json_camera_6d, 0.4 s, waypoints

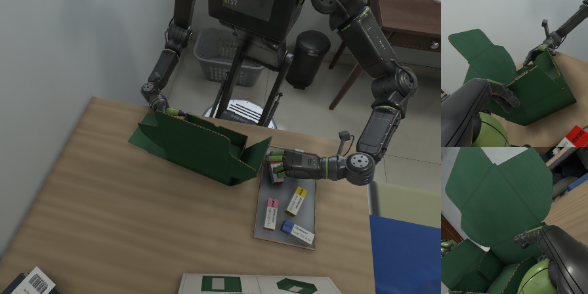R -115 -67 849, 92 38 -4, -32 70 -63, 96, tips 15 -9 123, 24 106 124, 6 106 125, -10 40 66, -21 39 60. L 169 61 742, -47 31 83, 85 41 33, 57, tips 15 -11 125, 24 -83 125, 6 -83 126, -9 -40 66, -21 -39 59. Base. Camera 798, 2 -46 -89
{"right": {"position": [-0.115, -0.067, 0.849], "rotation": [0.211, -0.597, -0.774, -0.323, 0.704, -0.632], "gripper": 0.096, "thumb": [0.015, -0.009, 0.123], "index": [0.024, 0.106, 0.124], "middle": [0.006, 0.106, 0.125], "ring": [-0.010, 0.040, 0.066], "little": [-0.021, 0.039, 0.060]}, "left": {"position": [0.169, 0.061, 0.742], "rotation": [0.234, -0.858, 0.457, 0.853, 0.407, 0.328], "gripper": 0.057, "thumb": [0.015, -0.011, 0.125], "index": [0.024, -0.083, 0.125], "middle": [0.006, -0.083, 0.126], "ring": [-0.009, -0.040, 0.066], "little": [-0.021, -0.039, 0.059]}, "base": [0.000, 0.000, 0.000]}

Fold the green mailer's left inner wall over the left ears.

{"right": {"position": [-0.115, -0.063, 0.859], "rotation": [0.175, -0.562, -0.809, -0.325, 0.742, -0.586], "gripper": 0.086, "thumb": [0.016, -0.008, 0.123], "index": [0.023, 0.105, 0.125], "middle": [-0.004, 0.101, 0.126], "ring": [-0.011, 0.041, 0.068], "little": [-0.022, 0.039, 0.060]}, "left": {"position": [0.163, 0.059, 0.740], "rotation": [0.244, -0.856, 0.456, 0.864, 0.405, 0.298], "gripper": 0.059, "thumb": [0.015, -0.011, 0.125], "index": [0.024, -0.083, 0.125], "middle": [0.006, -0.083, 0.126], "ring": [-0.009, -0.040, 0.066], "little": [-0.021, -0.039, 0.059]}, "base": [0.000, 0.000, 0.000]}
